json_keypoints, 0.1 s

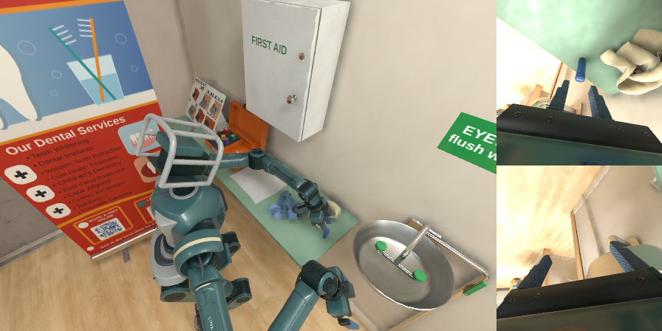R 430 -450 181, 54 -20 -82, 35 94 0, 110. L 549 -165 86, 39 -31 -87, 62 78 0, 38. Base. Camera 117 -575 935, 18 70 -69, 96 -28 -4
{"right": {"points": [365.1, -426.5, 279.2, 407.1, -511.0, 180.6, 452.3, -389.1, 181.1]}, "left": {"points": [501.6, -127.6, 190.3, 566.7, -142.1, 86.4, 530.9, -187.3, 86.4]}, "base": [0.0, 0.0, 0.000]}

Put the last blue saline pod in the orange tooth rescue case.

{"left": {"points": [502.5, -127.3, 188.3, 567.6, -141.8, 84.4, 531.9, -187.1, 84.4]}, "base": [-0.2, 0.0, 0.000]}
